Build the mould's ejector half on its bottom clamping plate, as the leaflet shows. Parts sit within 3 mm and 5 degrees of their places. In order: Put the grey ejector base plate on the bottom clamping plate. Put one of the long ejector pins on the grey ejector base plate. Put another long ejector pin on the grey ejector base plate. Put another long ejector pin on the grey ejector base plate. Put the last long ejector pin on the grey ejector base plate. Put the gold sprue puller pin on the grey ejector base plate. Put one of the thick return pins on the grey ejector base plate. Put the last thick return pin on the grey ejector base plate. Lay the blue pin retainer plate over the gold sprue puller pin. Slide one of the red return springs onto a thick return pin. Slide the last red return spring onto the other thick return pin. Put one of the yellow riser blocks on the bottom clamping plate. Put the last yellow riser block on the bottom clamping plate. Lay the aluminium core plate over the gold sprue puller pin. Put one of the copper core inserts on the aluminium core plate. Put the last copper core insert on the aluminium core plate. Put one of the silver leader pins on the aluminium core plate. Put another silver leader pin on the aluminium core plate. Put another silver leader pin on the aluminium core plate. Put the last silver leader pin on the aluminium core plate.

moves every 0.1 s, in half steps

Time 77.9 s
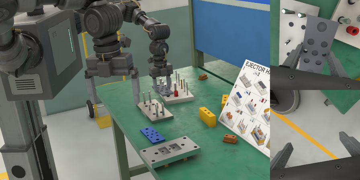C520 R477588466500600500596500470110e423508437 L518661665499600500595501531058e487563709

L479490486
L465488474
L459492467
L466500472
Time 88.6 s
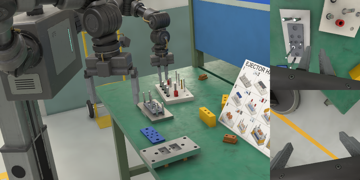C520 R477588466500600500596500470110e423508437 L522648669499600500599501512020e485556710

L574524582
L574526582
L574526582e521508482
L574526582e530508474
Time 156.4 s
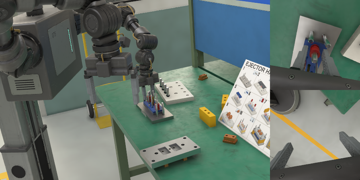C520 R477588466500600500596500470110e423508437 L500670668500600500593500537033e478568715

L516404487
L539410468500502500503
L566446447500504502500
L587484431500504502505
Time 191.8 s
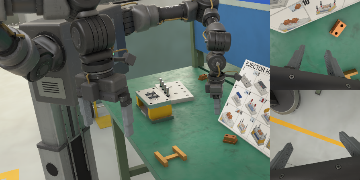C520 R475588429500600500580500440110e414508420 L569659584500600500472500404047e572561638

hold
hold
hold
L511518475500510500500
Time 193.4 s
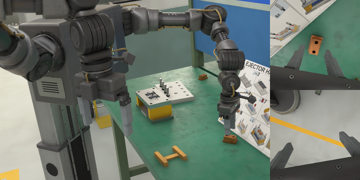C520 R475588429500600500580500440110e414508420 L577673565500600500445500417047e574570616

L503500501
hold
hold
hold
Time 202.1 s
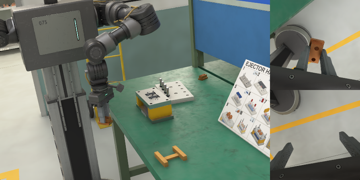C520 R346588541500600500526500404110e293508571 L455651576500600500454500411024e506557598

B500500561
R502498501 L501498503 B500500567
B500500573
L502498501 B500500579
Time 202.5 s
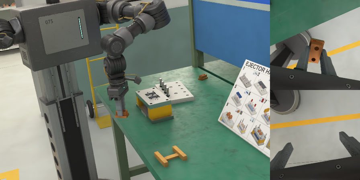C520 R372588534500600500544500410110e314508554 L472651589500600500472500404024e518557620

R502498504 B500500581
B500500584
L500498503 B500500583
B500500582
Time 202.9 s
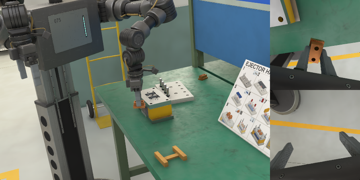C520 R406588533500600500564500423110e345508538 L491651609500600500495500400024e528557650

B500500580
B500500575
B501500568
B500500562
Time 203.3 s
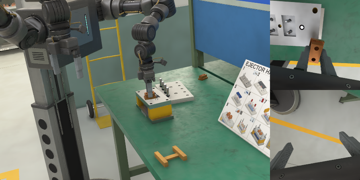C520 R437588538500600500579500439110e376508530 L502651631500600500517500401024e530557679

B500500552
R496500497 B500500543
R495500498 L496496497 B500500532
B500500521
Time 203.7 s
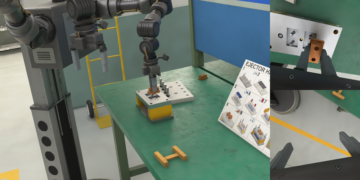C520 R454588544500600500586500450110e395508528 L507651646500600500530500405024e528557697

L498498496502500499500 B500500510
R495500498
L499498498
R497500499
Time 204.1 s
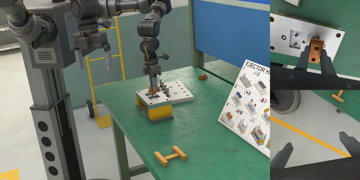C520 R456588545500600500587500451110e397508528 L507651647500600501531500405024e527557698

hold
hold
L495490515499500498500
L489482531497500497500e505472522
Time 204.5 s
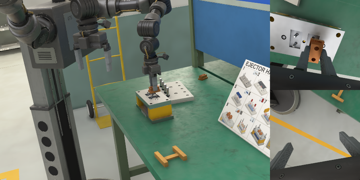C520 R456588545500600500587500451110e397508528 L507651648500600500531500405024e527557698

L482486551496500495500e507468534
L477500564495500493500e511480541
L479512559496500495500e508506536
L485516543497500497500e507512527
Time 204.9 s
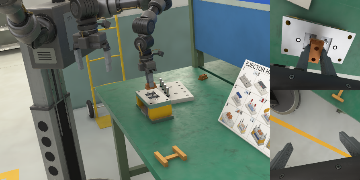C520 R456588545500600500587500451110e397508528 L503650658504600497531496405024e529553706

L494514522e503512512
Le502500506
hold
hold
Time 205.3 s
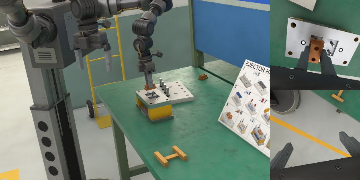C520 R456588545500600500587500451110e397508528 L503652661505600497531495405024e530555707

hold
hold
L500510500499500498500
L501522497
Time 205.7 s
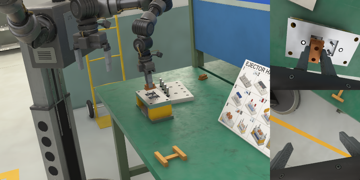C520 R456588545500600500587500451110e397508528 L503653661505600496531495405024e530555707

L501530497
L504526498
L503520501
L500512500
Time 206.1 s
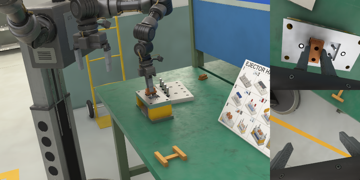C520 R456588545500600500587500451110e397508528 L503658660505600496531495405024e530560707

L498506501497500499500
L497500499
L496498500
L495498498501500502500
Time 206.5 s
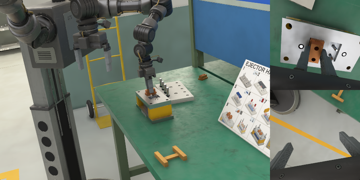C520 R456588545500600500587500451110e397508528 L503659660506600495531494405024e530561707

L497500499500500504500
L498500501499500507500
L500500504
L499498507499500503500
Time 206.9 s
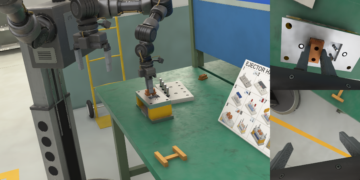C520 R456588545500600500587500451110e397508528 L503659660502600495531494405024e530561709

L500500506503500501500
L500502504505500502500
L501510502508500503500
L500514500510500502500
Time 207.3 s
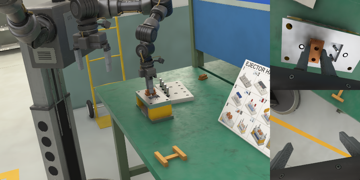C520 R456588545500600500587500451110e397508528 L503660661501600497531497405024e530562708

L500512500
hold
hold
hold
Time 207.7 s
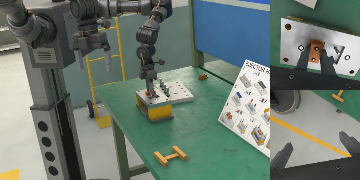C520 R456588545500600500587500451110e397508528 L503662660500600500531500405024e529563706

L500500500500500500510
hold
hold
hold
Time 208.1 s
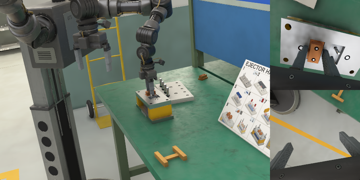C520 R456588545500600500587500451110e397508528 L503662660500600500531500405034e529563706

L500486500
L501458502
L512436512500504500500
L530428535500512500503
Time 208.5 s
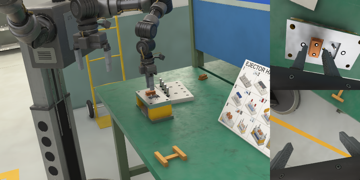C520 R456588545500600500587500451110e397508528 L503655661500600500531500405034e530558707

L550448559500522500505e510448580
L564482577500528500500e509470596
L571514588501532502503
L576524590500532500500
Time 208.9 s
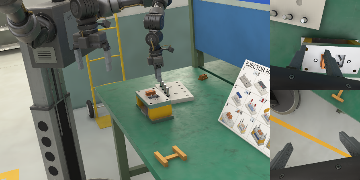C520 R456587545500600500587500451110e397508528 L517650677500600500511500401042e532551725

L575526588500532500503
L575524588500532500500
L572524585500534500503
L573526587500534500500e487502573
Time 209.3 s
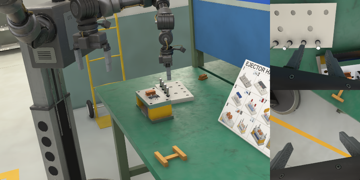C520 R456588545500600500587500451110e397508528 L531655693500600500489500401048e530554744

L575524586501534497503e486502564
L577524587501532497500e484516565
L575524588500532500503e483526563
L574524589500532500500
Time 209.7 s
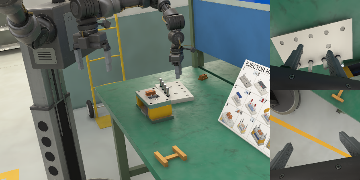C520 R456588545500600500587500451110e397508528 L546660710499600500468500405054e527557756

L575524588499534498500
L575526588501534497500
L575524588500534500505
L574522584500534500500e493526514
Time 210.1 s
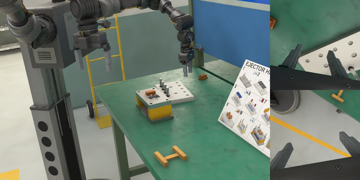C520 R456588545500600500587500451110e397508528 L561665728500600500447500415059e525559762

L575524586500534500503e496532506
L575524586501532497500e499536498
L575524588501532497503e505538485
L575524586502532499500e508548466
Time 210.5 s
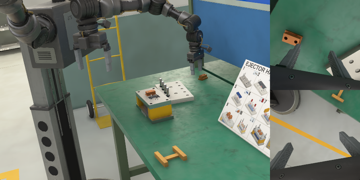C520 R456588545500600500587500451110e397508528 L575670745500600500430500428065e525566762

L564522575500530500500e511548454
L550518559500524500500
L534510536501516497500
L517504515
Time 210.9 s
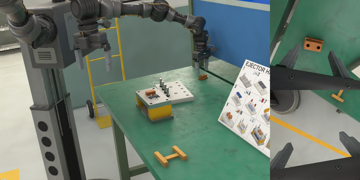C520 R456588545500600500587500451110e397508528 L584673755500600500421500439065e527574753

hold
hold
hold
L501520502
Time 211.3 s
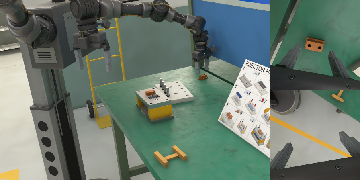C520 R456588545500600500587500451110e397508528 L585673755501600500421501439065e527575753

L501538502
L501550502
L502542499
L500528500
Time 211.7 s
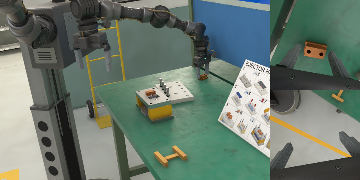C520 R456588545500600500587500451110e397508528 L585682755500600500421500439065e527582748

hold
hold
L500500500500500500470
L500500500
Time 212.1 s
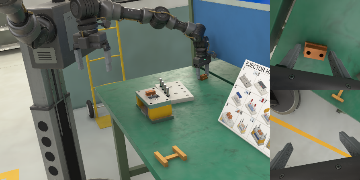C520 R456588545500600500587500451110e397508528 L585682755500600500421500439063e527584747

L500500500
hold
hold
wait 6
L498498501
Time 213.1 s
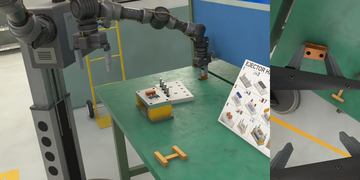C520 R456588545500600500587500451110e397508528 L585682755500600500421500439045e527584747

hold
hold
hold
L486480482500502500500
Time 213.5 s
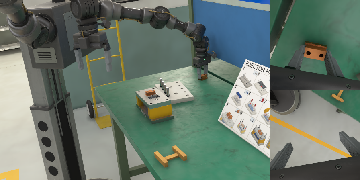C520 R456588545500600500587500451110e397508528 L584682755500600500421500439045e527584747

L470460458500504500500
L450446432500506500500
L435446416498508501500
L428452404498508501500
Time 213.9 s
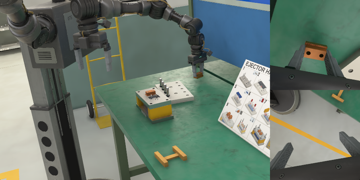C520 R456588545500600500587500451110e397508528 L575673742501600500418501443045e526572760

L426460401498508501500
L426470399499508503500
L426474401499510503500
L426476401501510502500
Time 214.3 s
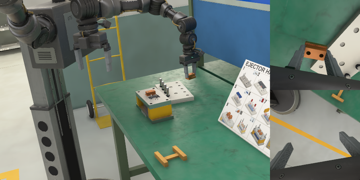C520 R456588545500600500587500451110e397508528 L561667723500600500415500448045e525566762

L426474399500510500500
L426474399500508500500
L426474401499508503500
L426476401499510503500e519488440
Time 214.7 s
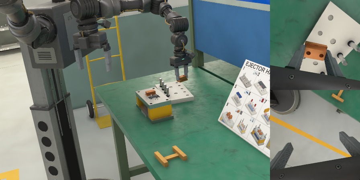C520 R456588545500600500587500451110e397508528 L546662704500600500412500453045e528565756

L426474401500510500500
L425474403500510500500
L426474401500508500500
L426476401501508502500
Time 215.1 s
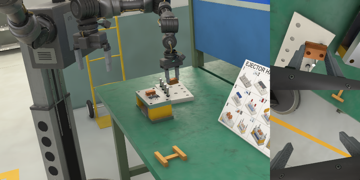C520 R456588545500600500587500451110e397508528 L534658687501600500409500458045e531563741

L426474401500510500500e509488401
L426474401500510500500e504466390
Re500498500 L427476402498508501500e497466389
L427476402497508497500e489474390
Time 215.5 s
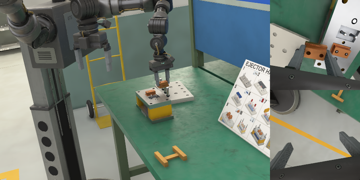C520 R456588545500600500587500451110e397508528 L517653665500600500407500464045e532559720

L430480404495508493500
L441488416492508492500
L456500436493506494500
L475506467497504497500
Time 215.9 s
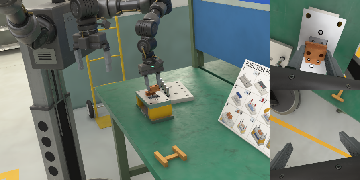C520 R456588545500600500587500451110e397508528 L507652650505600496405504468045e529558703

L491502489
hold
hold
hold
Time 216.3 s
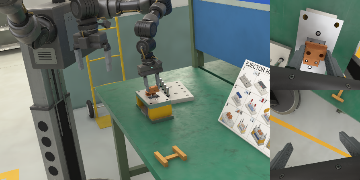C520 R456588545500600500587500451110e397508528 L506652649505600496405504469045e528559701

L500510500
L502522499
L503530501
L504526500
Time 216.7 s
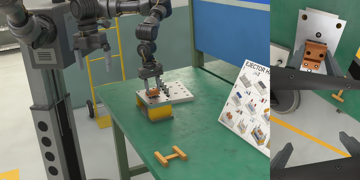C520 R456588545500600500587500451110e397508528 L507657649505600496405504469045e528562701

L502520499
L500512500
L498504501
L497500499
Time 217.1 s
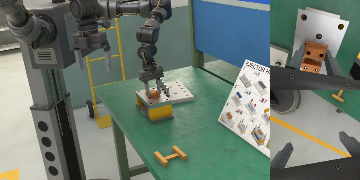C520 R456588545500600500587500451110e397508528 L507659649505600496405504469045e528564701

L496498500
L496498500
L497498499497500503500
L498500501497500508500
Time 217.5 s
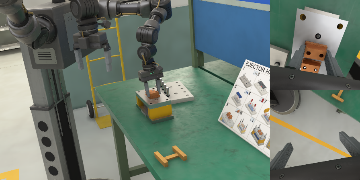C520 R456588545500600500587500451110e397508528 L506659649505600495405503469045e528564701

L500500504
L499498507
L500498504503500501500
L500502504507500501500
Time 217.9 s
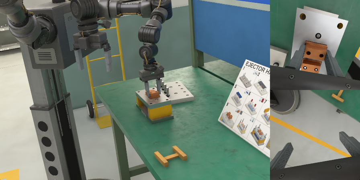C520 R456588545500600500587500451110e397508528 L506659649501600495405500469045e529565703

L501508502510500502500
L500514500510500502500
L500512500
hold
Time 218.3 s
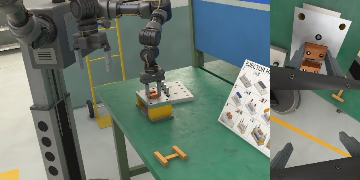C520 R456588545500600500587500451110e397508528 L506662649500600500405500469045e527566699

hold
L501500502500500500510
hold
hold
L500500500
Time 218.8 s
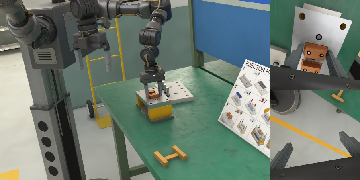C520 R456588545500600500587500451110e397508528 L507662649500600500405500469055e527566699

L500496500
L500474500
L502448506500500500495
L513436527
